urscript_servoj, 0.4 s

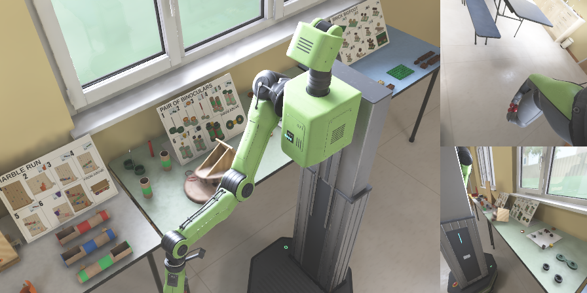R joints 36 -14 54 -72 -32, 592 1 147, -22 -17 -96, 75 60 -28, 9, tips 14 32 124, 15 66 126, 7 45 63, -10 43 56. Torso joints 820. Base. Camera 826 656 1480, -39 -60 -70, -81 59 -6
servoj([0.6210, -0.2443, 0.9379, -1.2631, -0.5632])
rq_move(232)
set_thumb([0.014, 0.032, 0.124])
set_index([0.015, 0.066, 0.126])
set_middle([0.007, 0.045, 0.063])
set_ring([-0.010, 0.043, 0.056])
set_torso([0.820])
set_base([0.000, 0.000, 0.0000])

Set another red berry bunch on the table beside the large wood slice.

servoj([0.6163, -0.2431, 0.9474, -1.2671, -0.5646])
rq_move(255)
set_thumb([0.015, 0.043, 0.121])
set_index([0.016, 0.056, 0.123])
set_base([0.000, 0.000, -0.2125])
